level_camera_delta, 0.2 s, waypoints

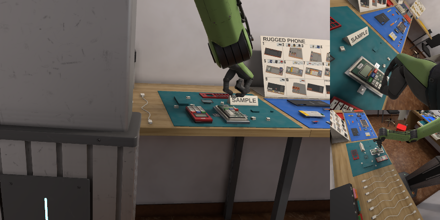R 260 278 1042, -18 97 -17, 97 20 14, 4, tips 17 33 107, 18 59 108, 7 45 64, -10 42 57. Base. Camera 355, 2 31 95, 100 -7 0

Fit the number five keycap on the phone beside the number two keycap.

R506530495503500500496t500505497i500495498m500500500r500500500 B500500500
